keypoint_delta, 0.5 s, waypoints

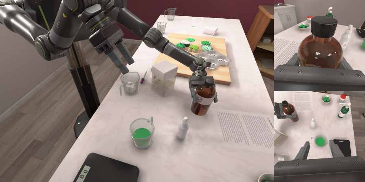R -36 245 390, 51 83 -22, -21 -12 -97, 56. L 308 515 496, -2 34 -94, -100 1 2, 85. Camera 613, -2 67 74, 100 3 0

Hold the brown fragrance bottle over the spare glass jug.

R501501499501500500501500500 L500502499510499500490500501
